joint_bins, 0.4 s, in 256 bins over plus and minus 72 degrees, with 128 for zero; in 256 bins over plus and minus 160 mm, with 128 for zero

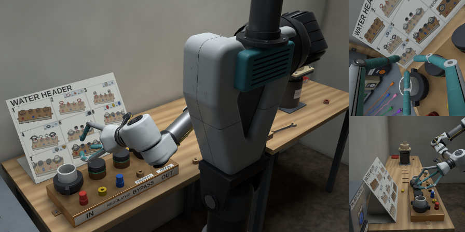R joints 53 20 -109 117 -14 -92 -81, 511 97 168, 84 15 -51, -50 -11 -86, 36, tips 0 -25 200, 21 12 200, -21 12 200. Torso joints 498. Base. Camera -391 514 787, 67 -58 -47, -65 -76 1

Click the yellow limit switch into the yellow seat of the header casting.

128 127 128 128 128 127 128 53 128 128 128 128 128 128 128 128 128 128 167 127 128
